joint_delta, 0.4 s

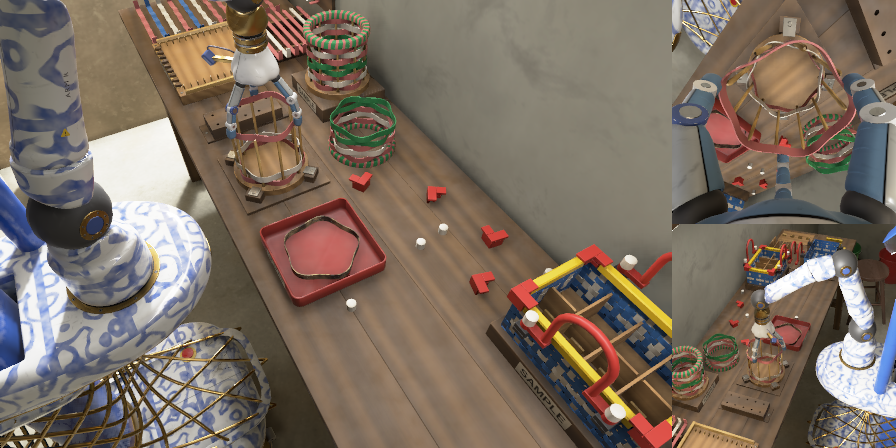R joints -30 13 -7 108 2 59 4, 428 165 166, -1 0 -100, 95 31 -1, 138, tips 0 -79 147, 67 37 147, -66 36 147. Torso joints 476. Base. Camera 195 -593 757, 29 56 -77, 88 -48 -1

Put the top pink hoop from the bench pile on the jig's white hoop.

R502512501514503475497485t500522505i466481504m534484503 B500500500
